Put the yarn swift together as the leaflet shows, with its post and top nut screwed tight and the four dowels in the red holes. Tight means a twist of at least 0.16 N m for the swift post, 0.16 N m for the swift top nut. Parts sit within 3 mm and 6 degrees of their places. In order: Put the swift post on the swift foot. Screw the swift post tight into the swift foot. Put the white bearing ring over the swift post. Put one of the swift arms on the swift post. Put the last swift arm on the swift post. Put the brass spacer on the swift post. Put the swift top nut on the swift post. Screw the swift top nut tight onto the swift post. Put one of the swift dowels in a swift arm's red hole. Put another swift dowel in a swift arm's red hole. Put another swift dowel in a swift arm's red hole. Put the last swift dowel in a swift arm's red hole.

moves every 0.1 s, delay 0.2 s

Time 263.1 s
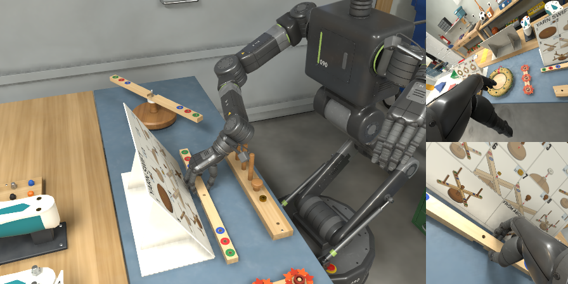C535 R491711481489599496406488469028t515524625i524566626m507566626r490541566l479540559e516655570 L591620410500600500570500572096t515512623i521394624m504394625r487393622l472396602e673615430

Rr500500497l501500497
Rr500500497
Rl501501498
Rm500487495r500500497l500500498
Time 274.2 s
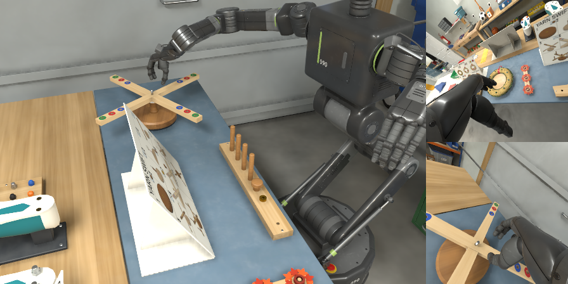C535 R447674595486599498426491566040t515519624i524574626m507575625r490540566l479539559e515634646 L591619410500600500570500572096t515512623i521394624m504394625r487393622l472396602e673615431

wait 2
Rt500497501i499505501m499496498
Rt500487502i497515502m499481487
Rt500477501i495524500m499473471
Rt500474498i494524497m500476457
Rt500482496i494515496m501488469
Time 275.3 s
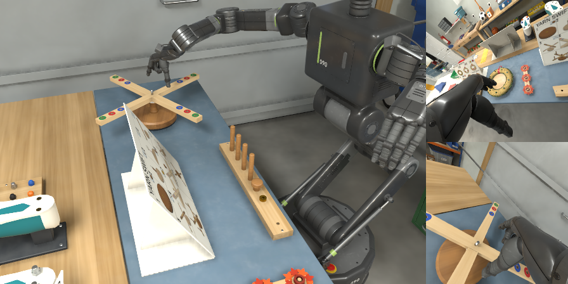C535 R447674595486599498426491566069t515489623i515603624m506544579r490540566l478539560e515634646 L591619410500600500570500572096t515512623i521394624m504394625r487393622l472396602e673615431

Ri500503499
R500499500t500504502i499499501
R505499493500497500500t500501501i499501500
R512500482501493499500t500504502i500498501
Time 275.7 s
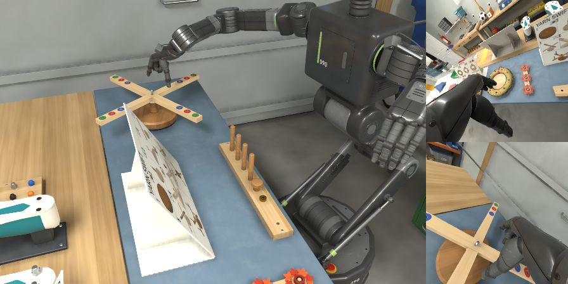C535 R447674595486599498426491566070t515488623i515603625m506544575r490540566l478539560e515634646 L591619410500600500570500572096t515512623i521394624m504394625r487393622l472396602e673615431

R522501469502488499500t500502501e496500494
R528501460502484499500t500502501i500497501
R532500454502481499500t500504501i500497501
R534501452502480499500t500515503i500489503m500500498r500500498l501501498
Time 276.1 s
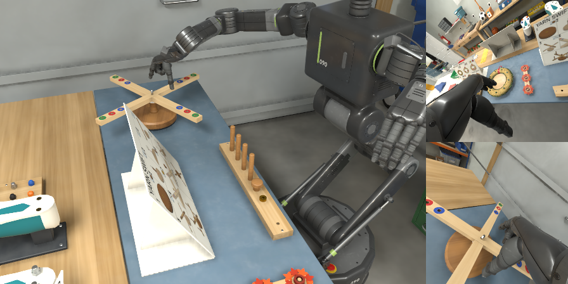C535 R452674588487599498420491559066t515491624i515602625m506544575r490540566l478539560e514634645 L591619411500600500570500572096t515512623i521394624m504394625r487393622l472396602e673615431

R534501453502480499500t500504500i500497500m501500500r500500501l501500500
R533501453502480498500r500500501e490505477
R532501453502481498500t500497498i500502498m500500501r500500501l500500501e489504474
R533501453502481498500t500501499i500498499e489506472
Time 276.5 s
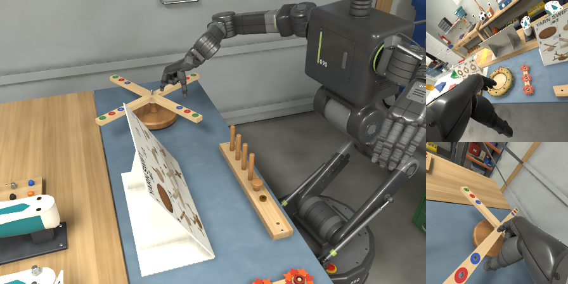C535 R466674568489599498407490534052t515501626i515593627m506544574r490540565l479539559e511637638 L591619410500600500570500572096t515512623i521394624m504394625r487393622l472396602e673615431

R534502453502480499500t500503500i500496500e490507470
R533501453502480499500e491506468
R533501453501480498500t500510501i500490501m500500498r500500498l500500499e493507466
R533501454501481498500t500502500i500498500m500500499r500499500l501500500e494505465
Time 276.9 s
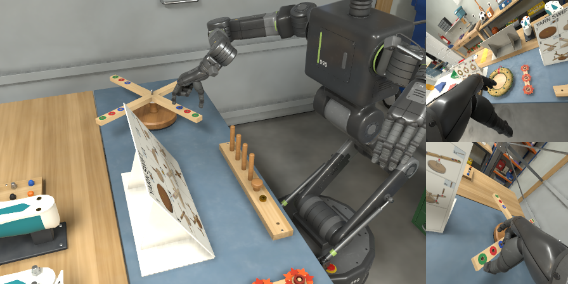C535 R480675549491600499401491506054t515500624i515593625m506544574r490540566l479539560e507639627 L591620410500600500570500572096t515512623i521394624m504394625r487393622l472396602e673615430

R534501453501480498500t500502498i500497495m500500501r500500501l501500500e494504463
R533500454501481499500t500501495i500499492m500500501r500500501l500500501e496503462
R533501454501481499500t500504492i500497492e498503462
R533500453500480499500t500504492i500497492e500502461
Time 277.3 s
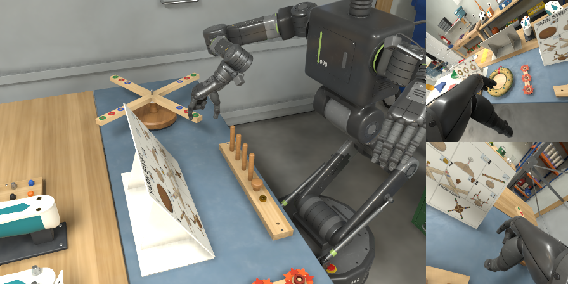C535 R494676528494600499403494478046t515504624i515587625m506543574r490540566l479539559e504641611 L591620410500600500570500572096t515512623i521394624m504394625r487393622l472396602e673615431

R533501454500480498500t500505491i500496492e502502462
R533501454501480498500t500505491i500496492e504501461
R533500454501481498500t500505492i500495494e506500460
R533501454500481499500t500503499i500498500l500500499e508500461
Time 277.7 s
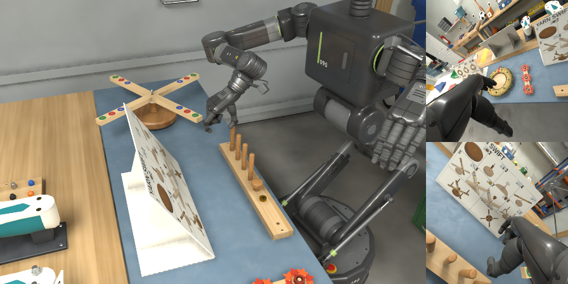C535 R508677509496600499413496451037t516510615i515582613m506544574r490540566l479539560e503642595 L591620410500600500570500572096t515512623i521394624m504394625r487393622l472396602e673615430

R533501454500480499500t500507499i501493498m500500498r500500498l500500498e510500461
R533501454500480498500t500503498i500498499m501500500r500500499l501500500e512499462
R532508456499481498500t501503497i501498498m500500501r500500501e514502464
R531517458499482498500i501497500m500500501r500500501l500500501e516506468
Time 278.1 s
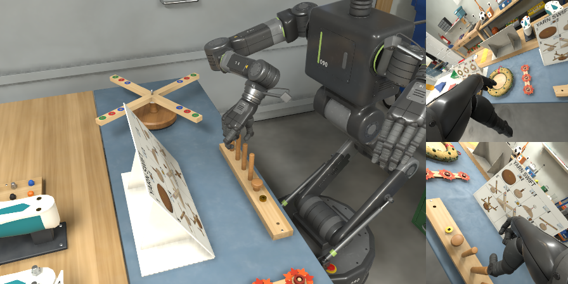C535 R522677489498600500430499429029t515516609i516576609m506544574r490540566l478539559e507642578 L591620410500600500570500572096t515512623i521394624m504394625r487393622l472396602e673615430

R526531465499485499500t501504500
R519542474499489499500
R511545486499494499500t500501500i500498500
R504538495499497500500t500506498i500493498m500500497r500500498l501500498
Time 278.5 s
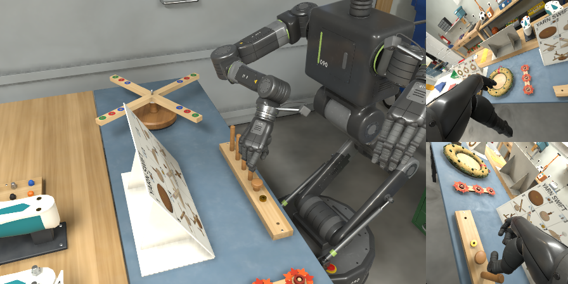C535 R534684471500600501450500413023t516520606i517572607m506544574r490540566l479539560e513644564 L591620410500600500570500572096t515512623i521394624m504394625r487393622l472396602e673615430

R500524500t500501500i499500500m499500500r500501500l501500500
R500511501t500504499i500496499m500500499r500500499l500500499
Rt500498501i499503501m500500502r500500501l500500501
hold
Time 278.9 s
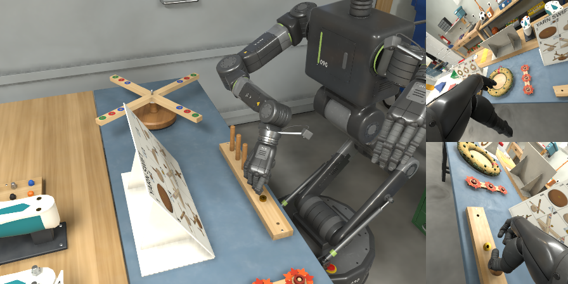C535 R537700467500600500456500410016t516525606i517567606m506544573r490540565l479539559e517652563 L591620410500600500570500572096t515512623i521394624m504394625r487393622l472396602e673615430

Rm500500501
hold
hold
R499499502
hold
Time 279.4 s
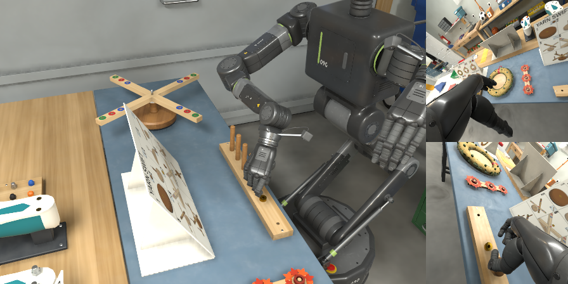C535 R537700467500600500456500410019t516523607i517570607m506543574r490540566l479539560e518653563 L591620410500600500570500572096t515512623i521394624m504394625r487393622l472396602e673615430

hold
R500500501
R501509501
R501518501e503506499
R501519501
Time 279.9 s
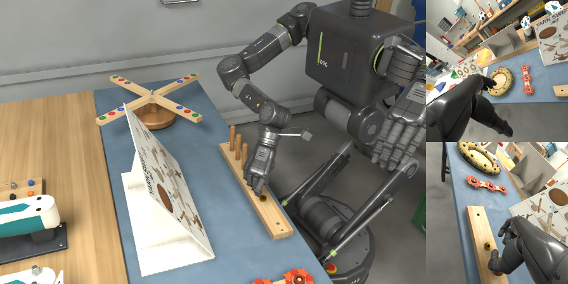C535 R537701467500600500456500410019t516523607i517570607m506543574r490540566l479539560e517653563 L591620410500600500570500572096t515512623i521394624m504394625r487393622l472396602e673615430

R500513501
R500510501
R500509501
R500508501
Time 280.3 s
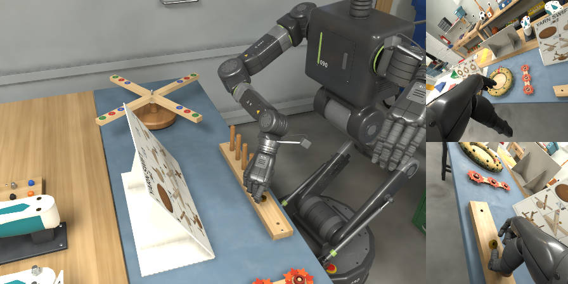C535 R537708467500600500456500410019t516523607i517570607m506543574r490540566l479539560e519655563 L591620410500600500570500572096t515512623i521394624m504394625r487393622l472396602e673615430

R500506501
R500503501
R500502501
Rt501503500i500498501
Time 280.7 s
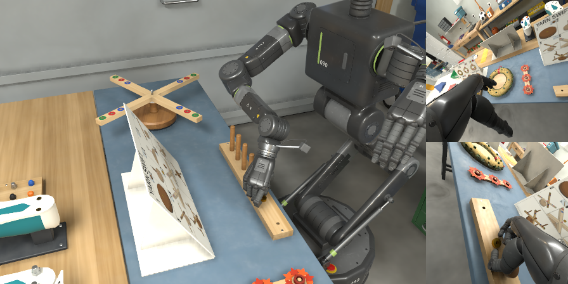C535 R537711467500600500456500410019t516523606i517570607m506543574r490540566l479539560e520657564 L591620410500600500570500572096t515512623i521394624m504394625r487393622l472396602e673615430

Rt501505500i500496501
hold
Ri501496500
Rt500502500i500496500
Ri500496500
